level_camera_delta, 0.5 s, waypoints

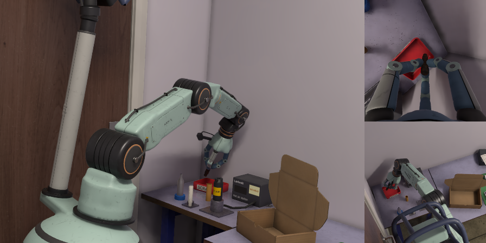R 140 535 2097, -30 90 32, 34 -21 92, 8, tips 0 -13 144, 10 6 144, -10 6 144. Base. Camera 633, 1 17 98, 100 -6 0

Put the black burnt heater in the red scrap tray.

R500512509503501501492t500516491i478488485m522487484 B500500500
